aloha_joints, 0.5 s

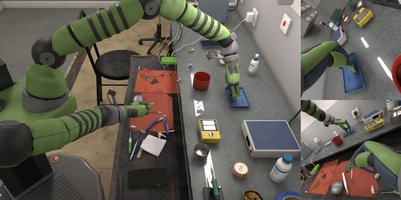R joints -25 89 38 97 -3 -32 8, 297 478 105, -46 73 -50, 85 53 0, 0, tips 17 34 146, 16 55 144, 6 34 76. L joints 55 47 -4 59 -141 -58 53, 543 799 112, 17 19 -97, -74 67 0, 2, tips 17 -29 146, 15 -58 144, 6 -34 82. Torso joints 492. Camera 909 -84 895, -52 52 -68, 71 71 0
[0.959, 0.820, -0.077, 1.027, -2.468, -1.008, 0.921, 0.02, 0.017, -0.029, 0.146, 0.015, -0.058, 0.144, 0.006, -0.034, 0.082, -0.437, 1.545, 0.669, 1.698, -0.054, -0.555, 0.134, 0.00, 0.017, 0.034, 0.146, 0.016, 0.055, 0.144, 0.006, 0.034, 0.076, 0.492]

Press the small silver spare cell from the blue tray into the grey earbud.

[0.961, 0.833, -0.079, 1.020, -2.465, -1.005, 0.917, 0.08, 0.014, -0.022, 0.145, 0.014, -0.059, 0.144, 0.006, -0.034, 0.083, -0.438, 1.546, 0.669, 1.694, -0.052, -0.552, 0.135, 0.00, 0.016, 0.036, 0.146, 0.016, 0.052, 0.143, 0.006, 0.034, 0.074, 0.492]
